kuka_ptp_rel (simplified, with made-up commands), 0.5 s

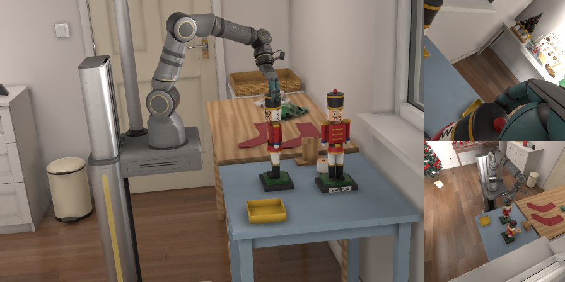R joints 14 13 34 101 -43 83 118, 448 4 339, 0 1 -100, 6 -100 -1, 49, tips 13 8 104, 18 70 105, 3 70 105. Torso joints 580. Base. Camera 139 -1852 822, 4 95 -32, 99 -7 -8

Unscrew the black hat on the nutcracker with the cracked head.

PTP_REL {A1 1.35, A2 -18.83, A3 -12.97, A4 18.37, A5 21.59, A6 -41.42, A7 -67.19}
GRIP(34.4)
SET_thumb({thumb_x -1.7, thumb_y 0.3, thumb_z 0.9})
